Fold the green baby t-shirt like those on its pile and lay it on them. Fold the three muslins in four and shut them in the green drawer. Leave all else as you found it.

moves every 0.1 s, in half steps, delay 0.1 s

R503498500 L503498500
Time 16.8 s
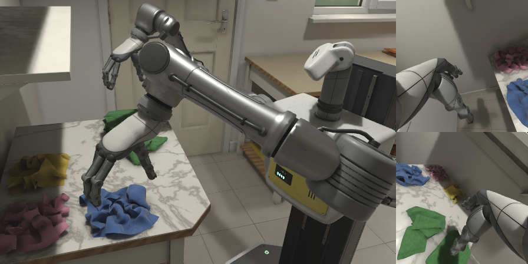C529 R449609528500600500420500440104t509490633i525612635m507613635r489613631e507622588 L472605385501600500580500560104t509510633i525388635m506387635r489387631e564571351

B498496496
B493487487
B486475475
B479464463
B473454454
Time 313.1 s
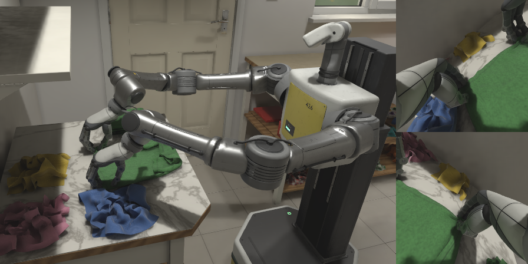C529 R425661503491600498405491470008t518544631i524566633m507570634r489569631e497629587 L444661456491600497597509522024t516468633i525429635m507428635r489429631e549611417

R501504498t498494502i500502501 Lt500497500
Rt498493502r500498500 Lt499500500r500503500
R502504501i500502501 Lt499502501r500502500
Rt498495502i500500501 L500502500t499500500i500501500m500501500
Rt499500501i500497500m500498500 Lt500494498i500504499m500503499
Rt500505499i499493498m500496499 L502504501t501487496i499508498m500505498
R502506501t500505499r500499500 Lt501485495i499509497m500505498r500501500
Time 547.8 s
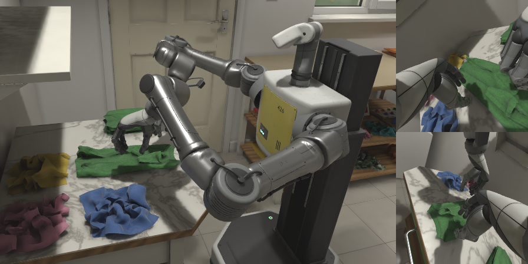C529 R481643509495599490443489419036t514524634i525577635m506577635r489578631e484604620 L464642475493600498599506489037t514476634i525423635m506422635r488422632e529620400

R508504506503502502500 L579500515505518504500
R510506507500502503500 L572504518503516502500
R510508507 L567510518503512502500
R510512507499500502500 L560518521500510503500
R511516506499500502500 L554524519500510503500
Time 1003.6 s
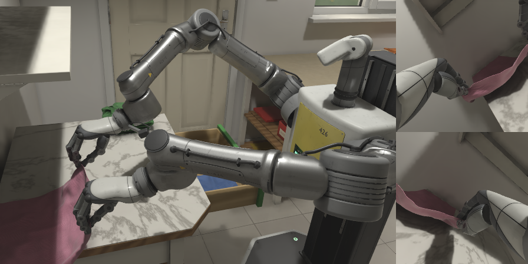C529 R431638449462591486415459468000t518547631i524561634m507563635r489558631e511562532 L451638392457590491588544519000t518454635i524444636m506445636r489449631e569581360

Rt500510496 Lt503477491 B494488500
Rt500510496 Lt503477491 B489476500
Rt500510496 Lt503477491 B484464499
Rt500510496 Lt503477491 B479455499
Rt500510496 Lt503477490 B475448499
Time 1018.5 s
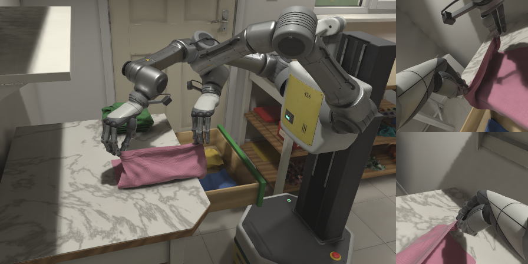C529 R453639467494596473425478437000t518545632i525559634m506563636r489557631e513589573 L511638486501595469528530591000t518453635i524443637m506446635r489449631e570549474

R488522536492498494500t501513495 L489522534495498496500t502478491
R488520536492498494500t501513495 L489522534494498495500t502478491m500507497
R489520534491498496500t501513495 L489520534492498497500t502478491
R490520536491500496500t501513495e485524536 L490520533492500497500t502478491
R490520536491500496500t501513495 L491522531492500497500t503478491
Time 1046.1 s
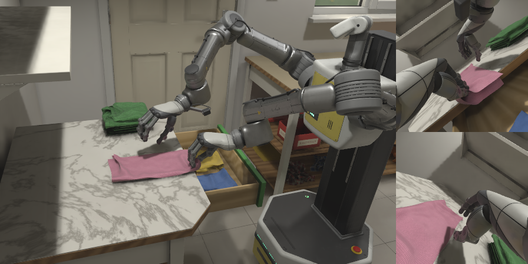C529 R475648503459587472429451450050t513518634i525584635m506584635r489585631e541574601 L508658487446584495584554508000t517457635i525448635m508447636r489449631e604575442

R561498522498502503500t499496500i500504500m500504500r500504500 Lt502480492
R557500518t500498500i500501500m500501500r500501500 Lt502480493
R555502517500502503500t499495500i500504500m500505500r500505500 Lt502480493
R555506514500502503500t500499500i500501500m500501500r500502500e503496502 Lt502480493
R553510510499502502500t499496500i500504500m500504500r500505500e502498497 Lt502480493
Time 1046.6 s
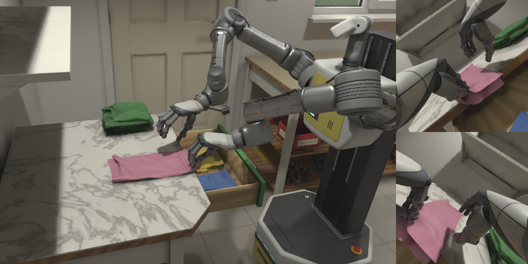C529 R490648508457585470430447452058t512513634i525588635m506588635r489588631e541572609 L508658487446584495584554508000t517457635i525448635m508447636r489449631e604575442

R550514508499502502500t500499500i500502500m500501500r500501500 Lt502480492
R544516506499504502500t499495500i500505500m500505500r500504500 Lt502480492
R535520504t500499500i500501500m500502500r500501500 Lt502480492
R526522499t499496500i500504500m500505500r500504500 Lt502480493
R515522497t500498500i500502500m500502500r500502500 Lt502480493
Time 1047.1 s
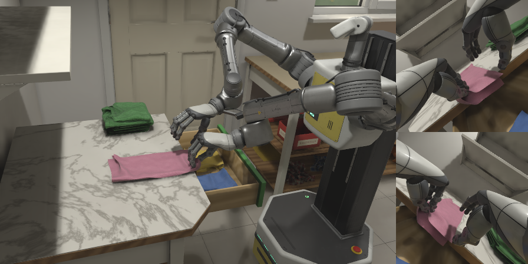C529 R502652510454584470430446454068t512509634i525593635m506593635r489593631e541572607 L508658487446584495584554508000t517457635i525448635m508447636r489449631e604575442

R508528493499502502500t499495500i500505500m500505500r500505500 Lt502480493
R504534491t500498500i500502500m500501500r500502500 Lt502480493
R506538489t499495500i500504500m500504500r500504500 Lt502480492
R504534491t500498500i500502500m500502500r500502500 Lt502480492
R500528493t499495500i500505500m500505500r500505500 Lt502480492
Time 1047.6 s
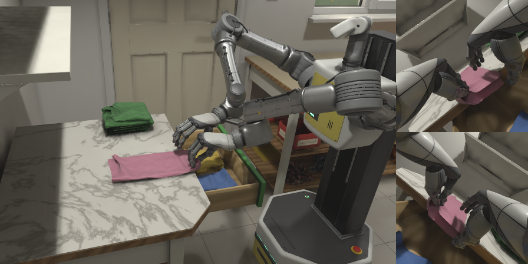C529 R504661507454584471429445455078t511504634i525598635m506598635r488599631e538580602 L508658487446584495584554508000t517457635i525448635m508447636r489449631e604575442

R495520494t500498500i500502500m500502500r500502500 Lt502480493
R489516494t499495500i500505500m500505500r500505500 Lt502480493
R486510492t500498500i500502500m500503500r500503500 Lt502480493
R484506491t499495500i500505500m500506500r500506500 Lt502480492
R484504491t499496500i500504500 Lt502480492
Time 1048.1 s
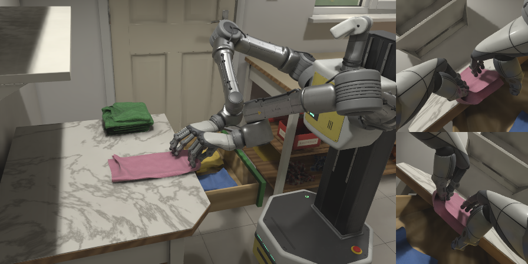C529 R502666505454584471429445455088t510499634i525603635m507603635r488604631e537583600 L508658487446584495584554508000t517457635i525448635m508447636r489449631e604575442

R485502493 Lt502480492
R486498495 Lt502480493
R486498495 Lt502480493
R488498493 Lt502480493
R489498494 Lt502480493
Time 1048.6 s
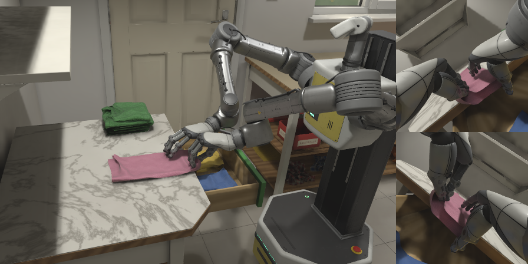C529 R498667503454584471429445455097t509494634i525607635m507607635r488608631e536585599 L508658487446584495584554508000t517457635i525448635m508447636r489449631e604575442

R492498497 Lt502480492
R496498499 Lt502480492
R498498499 Lt502480492
R500498500 Lt502480493
Lt502480493
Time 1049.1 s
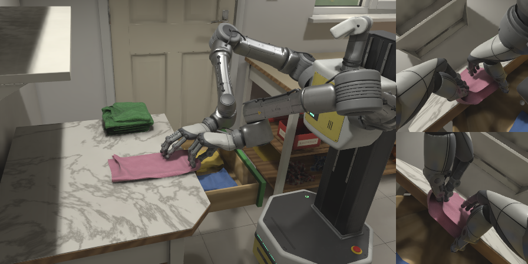C529 R496667502454584471429445455097t509494634i525607635m507607635r488608631e536586598 L508658487446584495584554508000t517457635i525448635m508447636r489449631e604575442

Lt502480493
Lt502480493
Lt502480492
Lt502480492
R500498500 Lt502480492
R498498499 Lt502480493
Lt502480493
Lt502480493
Lt502480492
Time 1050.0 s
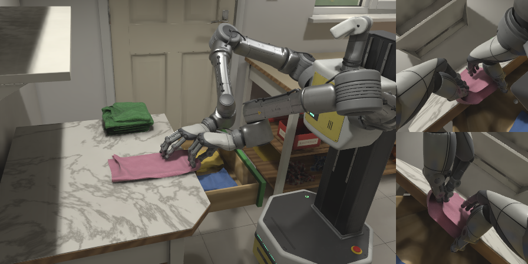C529 R495667501454584471429445455097t509494634i525607635m507607635r488608631e536586598 L508658487446584495584554508000t517457635i525448635m508447636r489449631e604575442

Rt500499500 Lt502480492
Rt500501500i500499500m500499500r500498500 Lt502480492
R503498502499500502500t500506501i500496501m500498500r500494500 Lt502480493
R505498504499500504500t500501500i500498500r500499500 Lt502480493
R506500505498500506500t500502499i500498500m500497500r500499500 Lt502480493
R508500506494500508500i500497499m500496500r500498500 Lt502480493
R508500506493498510500t500502499m500496500e497510498 Lt502480492
R517506501494498508500t501504500i500496500m500495500r500495500e520474450 Lt502480492
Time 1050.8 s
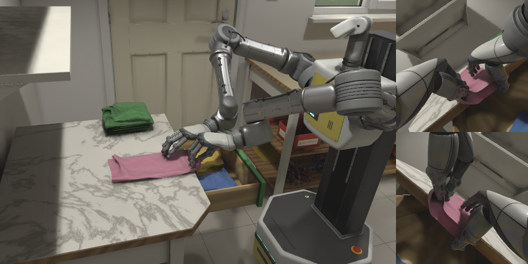C529 R496667502450581469432441456089t510498634i525603636m507604635r488604631e536587598 L508658487446584495584554508000t517457635i525448635m508447636r489449631e604575442

R517504501494500508500m500499500r500495500e559426394 Lt502480492
R513500503494500511500t500510501i500494501m500497500r500493500e588414358 Lt502480493
R506494509494502511500t500502500i500498500r500499500e602432354 Lt502480493
R501492511494502511500t501503500i500496500m500495500r500498500e590462375 Lt502480493
R503492510496502512500t500502499m500495500r500496500e566488410 Lt502480493
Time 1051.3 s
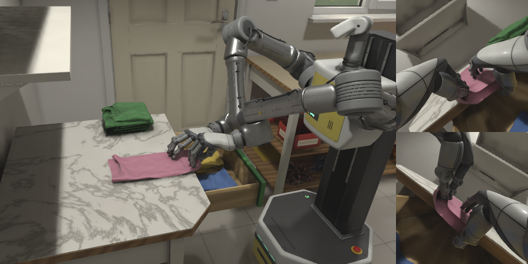C529 R499668502445575463437434459076t511506634i525597636m506599635r489596631e551573574 L508658487446584495584554508000t517457635i525448635m508447636r489449631e604575442

R507494508496502509500t501503500i500496500m500495500e536502450 Lt502480492
R510496507t501504500i500496500m500495500r500495500e511504483 Lt502480492
R508492506t501505500i500496500m500495500r500495500e500498500 Lt502480492
R508490506503500500500i500496500m500495500r500495500e499496504 Lt502480493
R508490506502500497500t501504500i500496500m500495500r500495500 Lt502480493
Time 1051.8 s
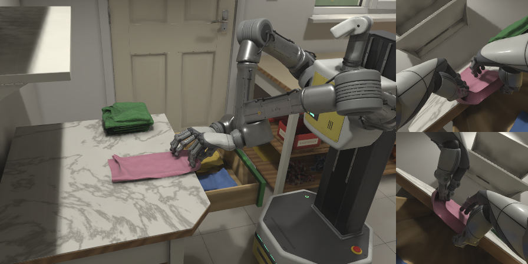C529 R500666504440570461441429462066t512509634i525592636m506591635r489591631e560570563 L508658487446584495584554508000t517457635i525448635m508447636r489449631e604575442

R509490504504500495500t501505500i500496500m500495500r500495500 Lt502480493
R509490504504500495500i500495500m500495500r500495500 Lt502480492
R509488504504500495500t501504500i500495500m500495500r500496500e497488518 Lt502480492
R508490506505500494500t501504500i500495500m500495500r500495500e488490526 Lt502480492
R508490506503500492500t501505500i500495500m500495500r500496500e487490527 Lt502480493
